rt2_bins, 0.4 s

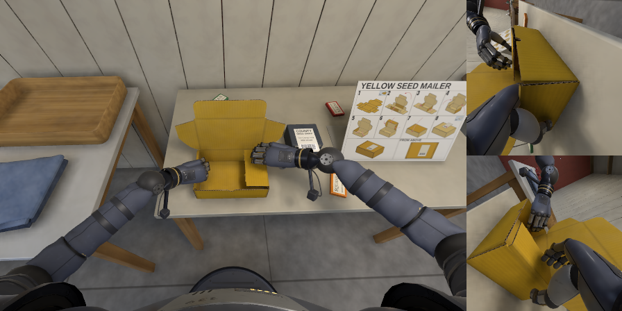R 516 -105 86, 49 29 -83, 1 94 33, 54, tips 15 13 124, 21 82 125, 4 81 126, -12 81 122, -28 82 109. L 514 128 27, 69 3 -73, -6 100 -2, 3, tips 15 -38 122, 21 -55 123, 2 -56 127, -13 -58 121, -27 -58 109. Base. Head 0 55. Camera 121 -1 686, 58 0 -82, 0 -100 0

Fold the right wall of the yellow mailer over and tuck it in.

0 128 134 112 95 128 129 144 128 132 128 128 127 128 128 121 128 128 122 128 128 120 128 128 128 128 128 128 128 255 128 128 128 128 127 128 128 127 129 128 128 128 128 129 128 128 128 128 128 128
